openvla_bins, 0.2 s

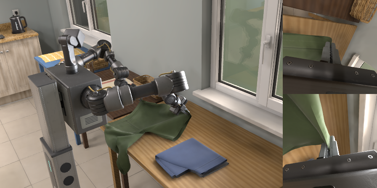R 279 114 1895, 61 48 63, 58 -81 7, 3. L -10 33 2181, 61 48 63, 58 -81 7, 3. Base. Camera 1836, -8 -90 -43

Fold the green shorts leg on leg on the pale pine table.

139 128 140 128 128 127 11 139 126 139 129 129 126 0 128 128 128
